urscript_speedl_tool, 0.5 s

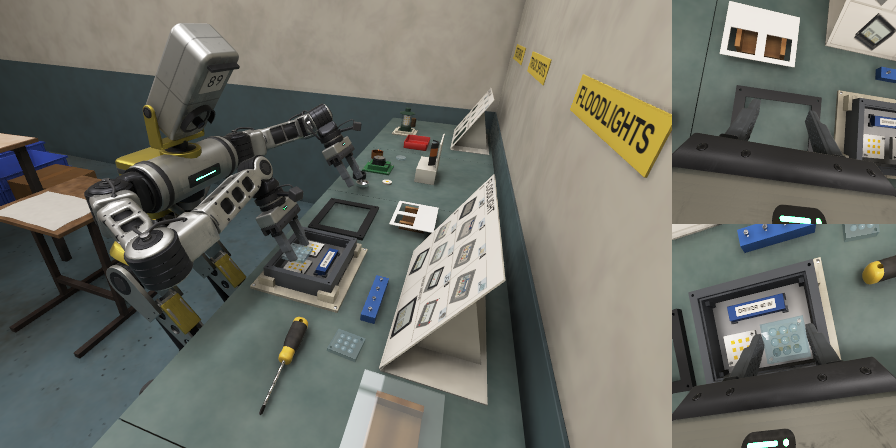R -74 483 703, 46 87 -16, -33 0 -94, 59. L 73 421 1003, 53 82 -23, -40 0 -92, 64. Base. Camera 566, 2 50 86, 100 -4 0

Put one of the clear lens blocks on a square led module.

speedl(in_tool([-0.007, -0.001, 0.009, 0.00, 0.00, 0.00]), a=5) # right
rq_move(142) # right
speedl(in_tool([0.000, 0.000, 0.000, 0.00, 0.00, 0.00]), a=5) # left
rq_move(107) # left
set_base([0.000, 0.000, 0.000])
